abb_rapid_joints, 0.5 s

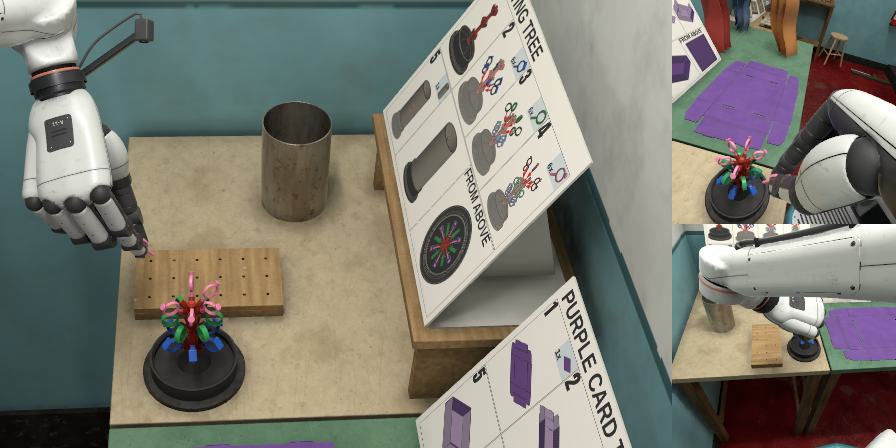R joints -22 7 105 -75 115 122, 519 -7 193, 29 -25 -92, -57 -82 5, 0, tips 21 59 177, 24 74 178, 9 64 90, -14 61 80, -31 60 73. Torso joints 455. Base. Camera 134 -906 1157, 44 57 -69, 83 -56 6
MoveAbsJ [-21.7,7.2,105.3,-75.2,114.6,122.0], vmax, fine, tool0;
g_MoveTo 0.0;
Set_thumb [21.2,59.5,176.6];
Set_index [23.5,73.7,177.9];
Set_middle [9.3,63.6,89.9];
Set_ring [-14.0,61.2,80.0];
Set_little [-31.4,59.7,72.9];
Set_torso [454.8];
Set_base [0.0,0.0,0.0];

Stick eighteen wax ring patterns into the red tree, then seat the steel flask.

MoveAbsJ [-16.8,14.1,96.8,-72.8,125.7,130.0], vmax, fine, tool0;
Set_thumb [22.2,65.8,174.6];
Set_index [24.4,67.8,175.9];
Set_middle [9.2,63.5,90.6];
Set_ring [-14.1,61.5,79.8];
Set_little [-30.7,59.3,73.3];
Set_base [-0.2,-0.1,0.0];
